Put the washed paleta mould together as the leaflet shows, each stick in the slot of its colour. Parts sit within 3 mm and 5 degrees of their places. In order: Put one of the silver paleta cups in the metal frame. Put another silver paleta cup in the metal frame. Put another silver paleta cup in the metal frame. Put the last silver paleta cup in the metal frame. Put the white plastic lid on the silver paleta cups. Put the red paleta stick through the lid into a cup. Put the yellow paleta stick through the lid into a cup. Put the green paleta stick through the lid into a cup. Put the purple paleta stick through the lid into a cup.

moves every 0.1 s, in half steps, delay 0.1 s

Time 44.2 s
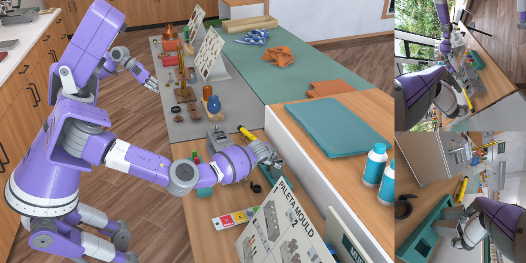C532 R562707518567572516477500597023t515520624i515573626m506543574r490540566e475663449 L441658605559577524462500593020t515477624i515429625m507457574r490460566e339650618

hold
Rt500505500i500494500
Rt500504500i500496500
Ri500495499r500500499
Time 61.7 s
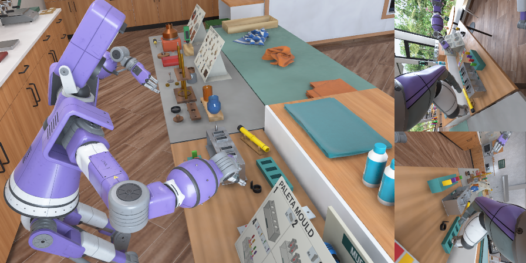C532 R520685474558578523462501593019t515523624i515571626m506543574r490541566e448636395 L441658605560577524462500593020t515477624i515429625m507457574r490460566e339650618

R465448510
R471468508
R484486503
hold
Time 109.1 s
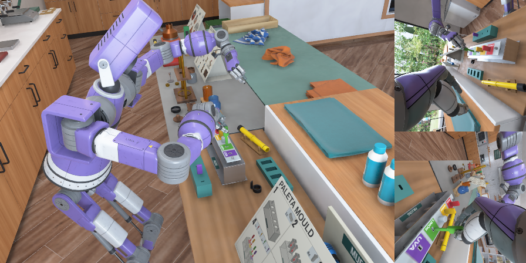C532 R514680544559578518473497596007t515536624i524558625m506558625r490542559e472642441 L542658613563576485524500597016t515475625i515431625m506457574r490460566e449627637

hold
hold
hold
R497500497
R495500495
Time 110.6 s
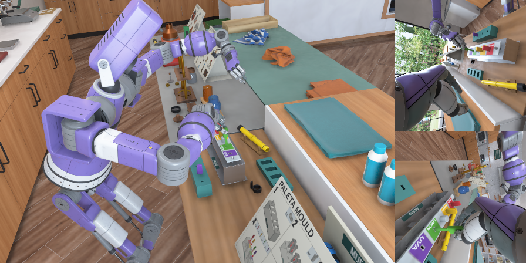C532 R514682543559578519473497596007t515536624i524558625m506558625r490542559e471643441 L542658613563576485524500597016t515475625i515431625m506457574r490460566e449627637

R501518502498500501500
R503536503495500505500
R503546505495500505500
R502546507495500505500
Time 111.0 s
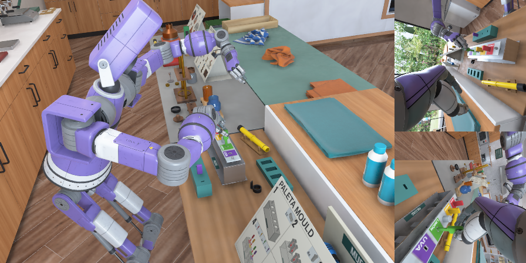C532 R514685543558580517473499596007t515536624i524558625m506557625r490542559e472644442 L542658613563576485523500597016t515475625i515431625m506457574r490460566e449627637

R503538505
R502526500t500503499i500499500m500499499
R500514500t500501500
Rt500499500i500501500m500501500
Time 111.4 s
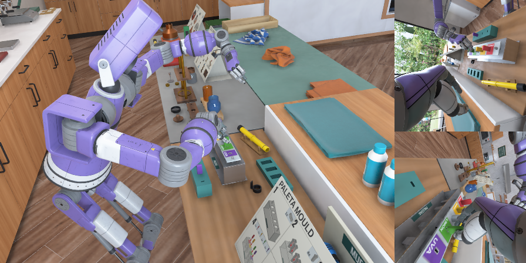C532 R514694544556581515473501596007t515535624i524558625m506557625r490542559e471648444 L542658614563577485523500597016t515475625i515431625m506457574r490460566e449627637

Rt500498500i500501500m500501500
Rt500498500i500502500m500502500
Rt500497500i500503500m500503500
Rt500495500i500505500m500506500r500499502
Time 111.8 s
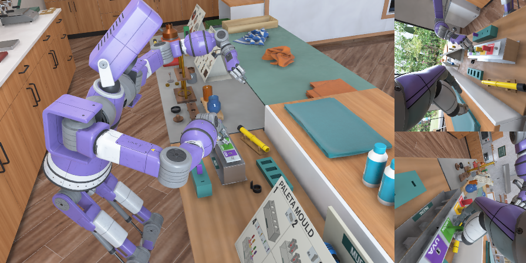C532 R514694544556581515473501596010t515534624i524559625m506559625r490542559e471648445 L542658613563576485524500597016t515475625i515431625m506457574r490460566e449627637

Ri500505500r500499504
Rr500499505
Rr500499505
hold
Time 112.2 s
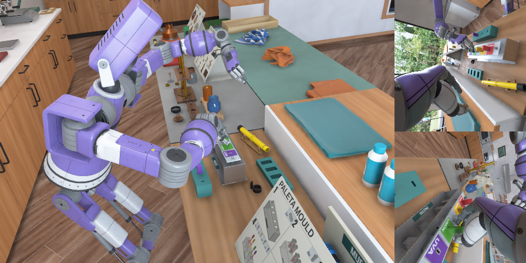C532 R514694544556581515473501596020t515529624i524564625m506564625r490541562e471648445 L542658613563576485524500597016t515475625i515431625m506457574r490460566e449627637

hold
R500480500r500500501
R499458498
R486454488
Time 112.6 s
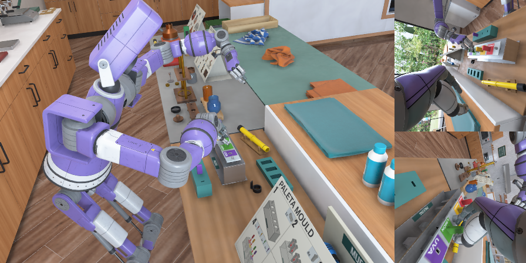C532 R514693544556581515473501596021t515529624i524565625m506565625r490540565e472647444 L542658613563577485524500597016t515475625i515431625m506457574r490460566e449627637

R471464476e494476467
R449482456500502500500e480488448
R429496437500504500500e466502430
R419512428500504500500
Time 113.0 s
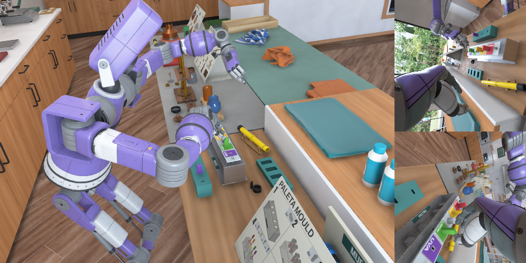C532 R508685539557581515474501597021t515529624i524565625m506565625r490540566e470643437 L542658614563576485524500597016t515475625i515431625m506457574r490460566e449627637

R419522430500504500500
R424534433
R432542442500502502500
R456544462
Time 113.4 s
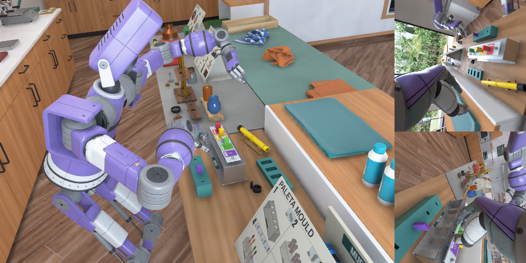C532 R491689524557581514477500597021t515529624i524565625m506565625r490540566e458648421 L542658613563576485524500597016t515475625i515431625m506457574r490460566e449627637

R480540482
R493526496500500500500
R498510500
hold
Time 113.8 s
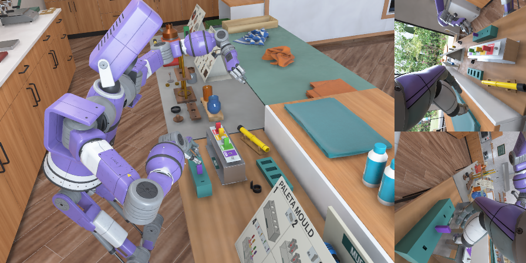C532 R485697518557581513477500597021t515529624i524565625m506565625r490540566e452653416 L542658613563576485524500597016t515475625i515431625m506457574r490460566e449628637

hold
R502514500
R502526500
R502532500
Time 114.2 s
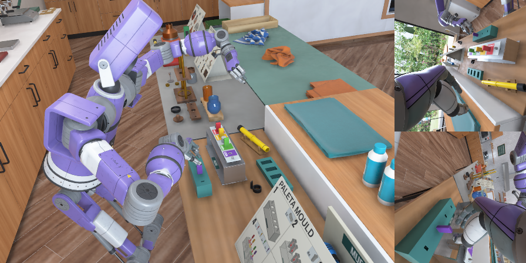C532 R485699518557581513477500597021t515529624i524565625m506565625r490540566e451654416 L542658613563576485523500597016t515475625i515431625m506457574r490460566e449627637

R500530500
R498528500
R500524500
R500514500
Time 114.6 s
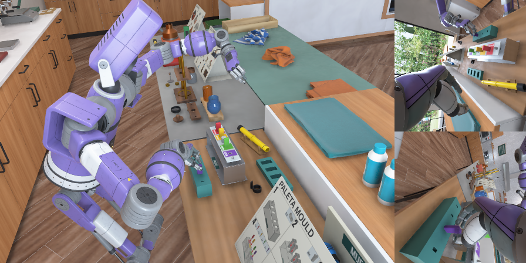C532 R485705518557581513477500597021t515529624i524565625m506565625r490540566e450658417 L542658613563576485524500597016t515475625i515431625m506457574r490460566e449627637

hold
hold
Rt500502500i500498500m500498500
Rt500504500i500496500m500496500
Rt500504500i500496500
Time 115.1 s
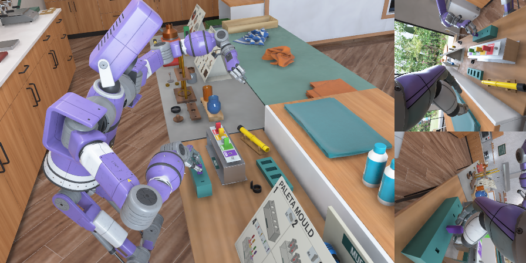C532 R485706518557581513477500597019t515530624i524564625m506564625r490540566e449659417 L542658613563576485524500597016t515475625i515431625m506457574r490460566e449627637

Rt500504500i500496500m500496500
Rt500504500i500495500m500496500
R500502500t500504500m500496500
Rt500501500i500499500m500499500
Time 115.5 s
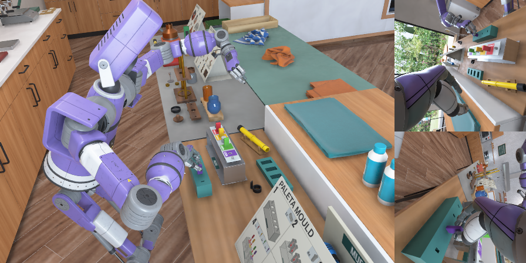C532 R485706518557581513477500597009t515534624i524558625m506559625r490540566e449659417 L542658613563576485524500597016t515475625i515431625m506457574r490460566e449627637

Rt500505498i499498499m500498499r500500499
Rt501509497i499497498m500497498r500500497
Rt501508497
Rt501507498i499496499m500496499r500500497
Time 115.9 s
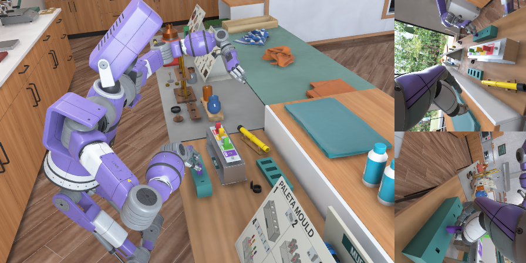C532 R485707518557581513477500597006t515536624i523558625m506558625r490540564e449659417 L542658613563576485524500597016t515475625i515431625m506457574r490460566e449627637

Rr500500497
Ri499495499
R500496500r500500497
R500478500t500506499i500497499m500498499r500501497
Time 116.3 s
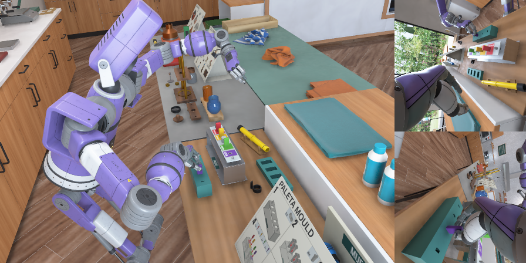C532 R485707518557581513477500597006t515536624i523558625m506557625r490540561e449659417 L542658613563576485524500597016t515475625i515431625m506457574r490460566e449627637

R500458500t500505499
R500434500r500501498
R502416500r500501499e522442493
R505420503t500504499r500501500
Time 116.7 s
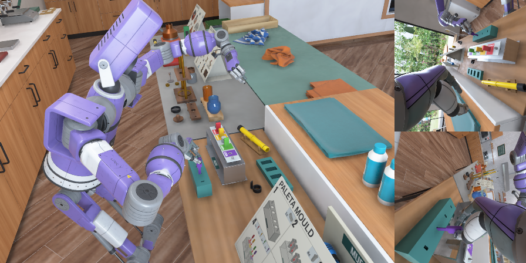C532 R485696518557581513477500597006t515536624i524558625m506558625r490542558e451654416 L542658613563576485524500597016t515475625i515431625m506457574r490460566e449627637

R515428508i500498500
R537434516m500498499r500500501
R560436523
R575442531500498500500i499498499
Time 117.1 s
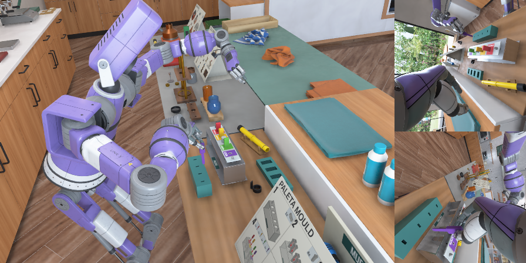C532 R489682520557581513477500597007t515536624i524558626m506558625r490542558e457643418 L542658613563576485523500597016t515475625i515431625m506457574r490460566e449627637

R584448534
R586460534500498500500
R582470533
R565488527502498500500
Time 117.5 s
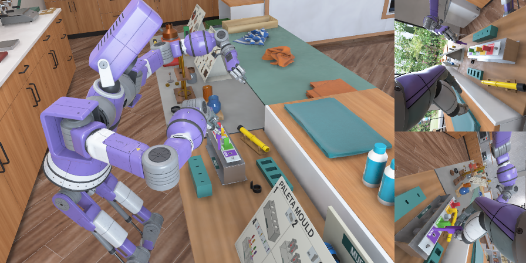C532 R508670528557581514476500597007t515536624i523558625m506558625r490542558e465634427 L542658613563577485523500597016t515475625i515431625m506457574r490460566e449627637

R547508518
R525524508
R507530504
R500520500e500504500
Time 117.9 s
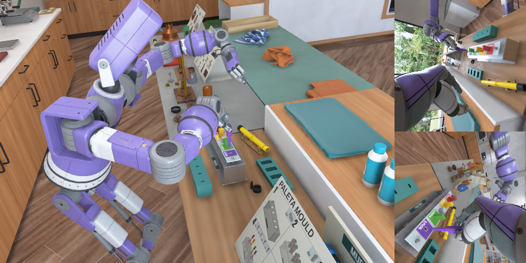C532 R517672531556581515475500597007t515536624i523558625m506558625r490542558e469635434 L542658613563577485523500597016t515475625i515431625m506457574r490460566e449627637

hold
hold
R500502500
hold
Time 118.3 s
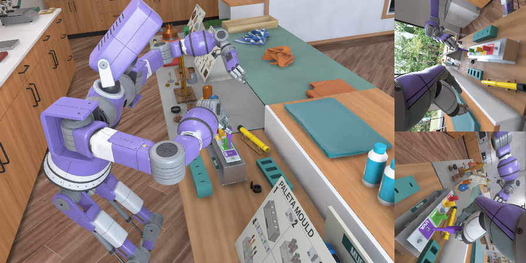C532 R517674531556581515475500597007t515536624i523558625m506558625r490542558e469636433 L542658613563576485524500597016t515475625i515431625m506457574r490460566e449628637

R498510501499498498500
R498518501
R498522501
R500520500
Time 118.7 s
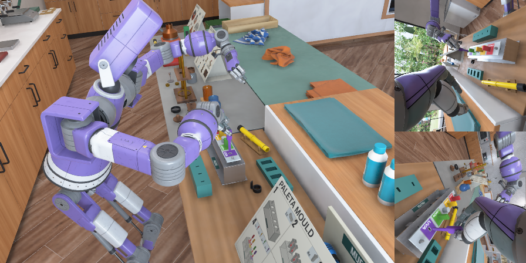C532 R517677532557581515474500597007t515536624i523558625m506558625r490542558e469637434 L542658613563576485524500597016t515475625i515431625m506457574r490460566e449628637

R500512500
hold
R500500500500500498500
hold
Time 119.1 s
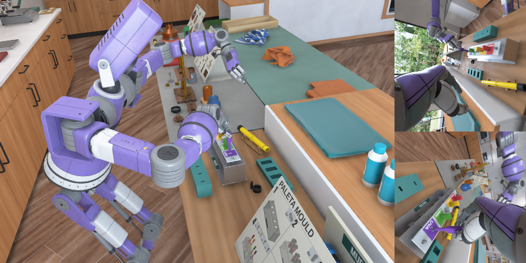C532 R517679532557581515474501597007t515536624i523558625m506558625r490542558e469638434 L542658613563576485524500597016t515475625i515431625m506457574r490460566e449628637

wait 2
R502502500
R502508500
R500512500
R500508500
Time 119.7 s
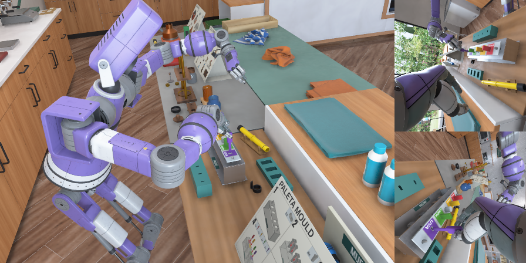C532 R517680532558580515474501597007t515536624i523558625m506558625r490542558e469639434 L542658613563576485524500597016t515475625i515431625m506457574r490460566e449628637

hold
hold
R498518500
R498536500
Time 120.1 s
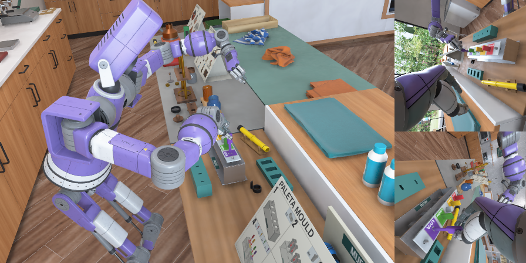C532 R517681532558580515474501597007t515536624i523558625m506558625r490542558e469640434 L542658613563576485524500597016t515475625i515431625m506457574r490460566e449628637

R500548500
R502548500500502500500
R500540500
R498526500t501503499i500499499m500499499r500500501
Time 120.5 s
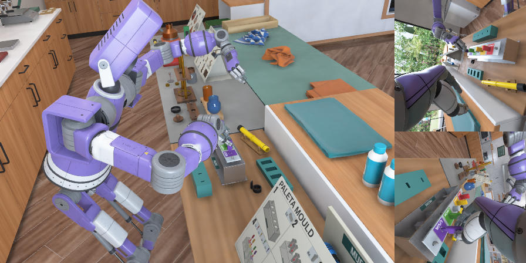C532 R517690532558580515475500597007t515536624i523558625m506558625r490542558e468645434 L542658613563577485523500597016t515475625i515431625m506457574r490460566e449628637

R500514500t500501500i500499500m500499500r500500501
Rt500499500i500501500m500501500r500500499
Rt500498500i500501500m500501500r500500499
Rt500498500i500502500m500502500
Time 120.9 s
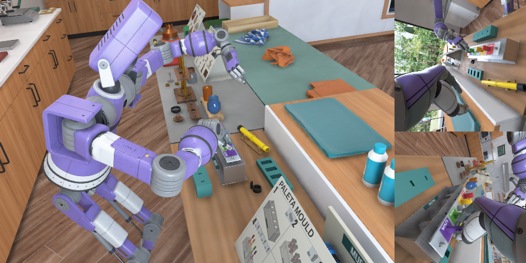C532 R517693532558580515475500597008t515535624i524558625m506558625r490542559e467647435 L542658613563576485524500597016t515475625i515431625m506457574r490460566e449628637

Rt500497500i500503500m500503500
Rt500495500i500506500m500506500r500499502
Rr500499505
Rt500497500r500499505
